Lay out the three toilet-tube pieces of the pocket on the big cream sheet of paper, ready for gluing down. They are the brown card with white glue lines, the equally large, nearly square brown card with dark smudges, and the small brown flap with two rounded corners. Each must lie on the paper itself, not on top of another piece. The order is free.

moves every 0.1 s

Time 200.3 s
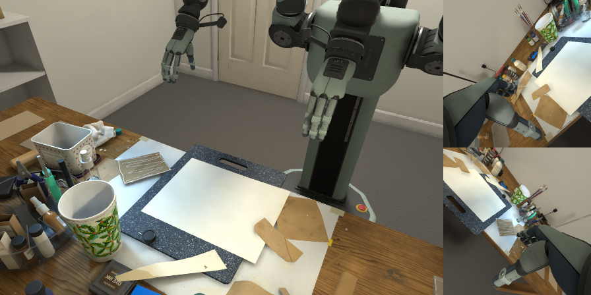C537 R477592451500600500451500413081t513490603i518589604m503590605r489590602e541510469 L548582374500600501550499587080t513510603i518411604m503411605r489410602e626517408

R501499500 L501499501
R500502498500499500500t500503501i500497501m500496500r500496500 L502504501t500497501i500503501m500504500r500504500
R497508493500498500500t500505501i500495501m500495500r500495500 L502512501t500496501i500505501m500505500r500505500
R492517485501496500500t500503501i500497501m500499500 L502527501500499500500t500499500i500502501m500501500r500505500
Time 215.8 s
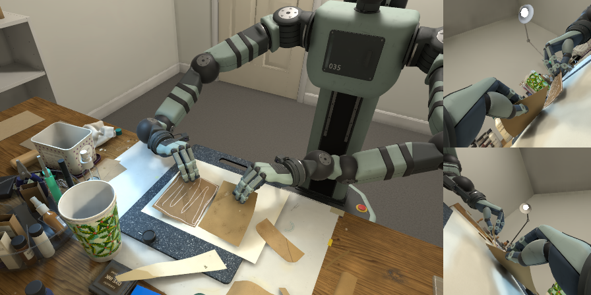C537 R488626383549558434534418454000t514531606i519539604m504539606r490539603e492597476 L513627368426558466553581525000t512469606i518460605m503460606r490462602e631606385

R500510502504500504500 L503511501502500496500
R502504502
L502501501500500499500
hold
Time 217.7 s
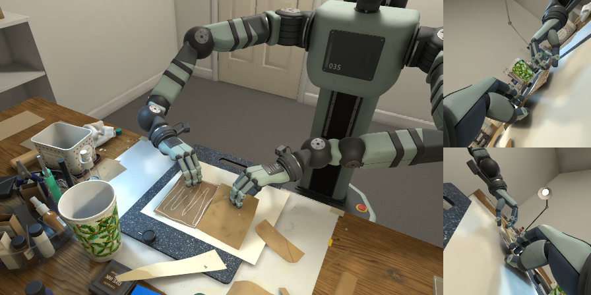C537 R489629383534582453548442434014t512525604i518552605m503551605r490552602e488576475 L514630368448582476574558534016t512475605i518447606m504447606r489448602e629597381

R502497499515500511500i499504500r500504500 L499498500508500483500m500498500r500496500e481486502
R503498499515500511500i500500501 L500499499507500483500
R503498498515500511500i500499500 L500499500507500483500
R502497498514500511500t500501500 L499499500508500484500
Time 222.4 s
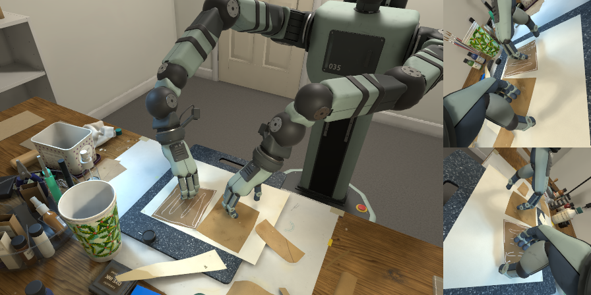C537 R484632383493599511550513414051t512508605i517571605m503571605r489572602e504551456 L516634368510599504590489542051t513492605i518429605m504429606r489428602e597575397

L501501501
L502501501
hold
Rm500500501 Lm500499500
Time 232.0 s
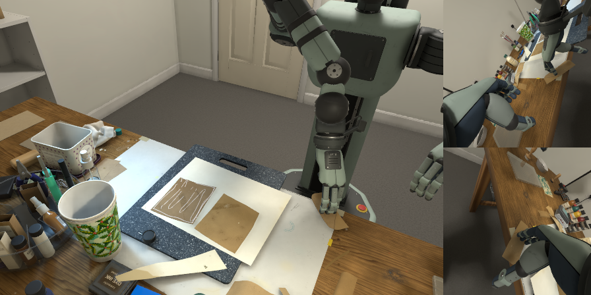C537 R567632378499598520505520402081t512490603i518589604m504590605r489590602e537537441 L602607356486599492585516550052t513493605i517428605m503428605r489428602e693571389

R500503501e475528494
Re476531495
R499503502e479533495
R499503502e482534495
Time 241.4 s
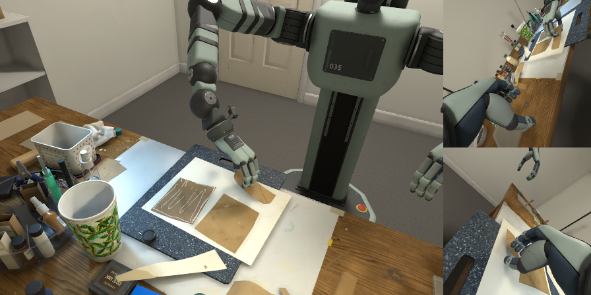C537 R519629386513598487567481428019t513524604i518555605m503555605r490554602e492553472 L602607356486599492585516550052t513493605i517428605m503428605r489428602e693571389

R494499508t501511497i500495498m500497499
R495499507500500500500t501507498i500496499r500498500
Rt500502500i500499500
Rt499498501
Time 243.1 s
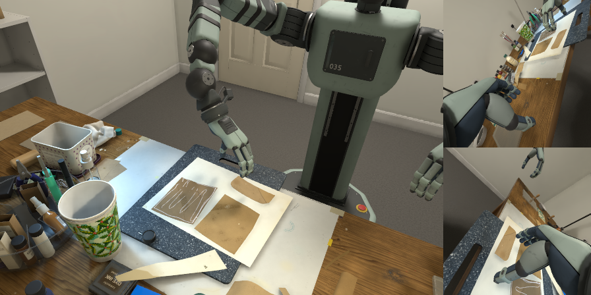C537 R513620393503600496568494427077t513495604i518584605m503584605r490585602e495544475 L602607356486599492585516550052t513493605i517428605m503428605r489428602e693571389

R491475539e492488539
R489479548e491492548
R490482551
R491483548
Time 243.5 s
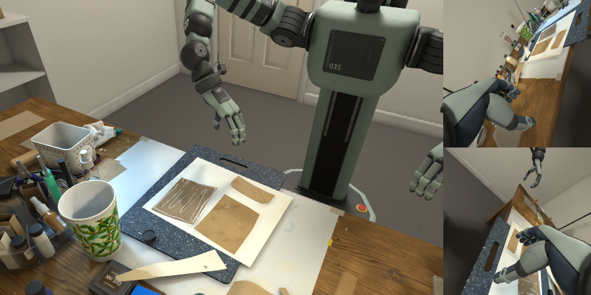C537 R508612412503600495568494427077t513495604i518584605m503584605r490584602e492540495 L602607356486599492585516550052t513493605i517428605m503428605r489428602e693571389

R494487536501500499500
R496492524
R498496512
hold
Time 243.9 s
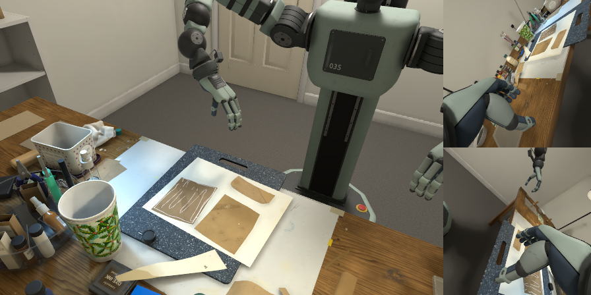C537 R507609421504600496568494427077t513495604i518584605m503584605r490584602e491540506 L602607356486599492585516550052t513493605i517428605m503428605r489428602e693571389

hold
hold
hold
hold
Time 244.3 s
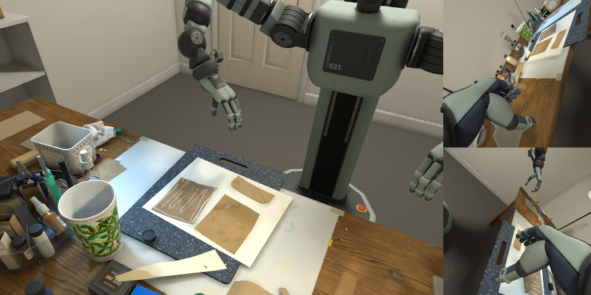C537 R507609421504600496568495427077t513495604i518584605m503584605r490584602e492540506 L602607356486599492585516550052t513493605i517428605m503428605r489428602e693571389

hold
hold
hold
hold
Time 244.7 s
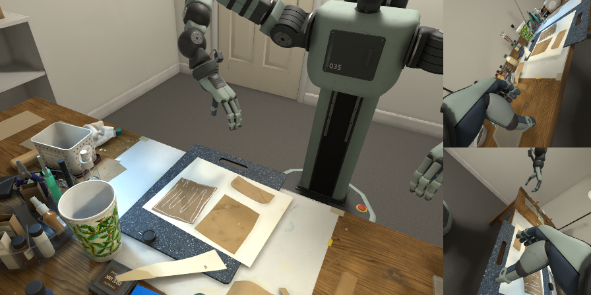C537 R507609421504600496568495427077t513495604i518584605m503584605r490584602e492540506 L602607356486599492585516550052t513493605i517428605m503428605r489428602e693571389

done
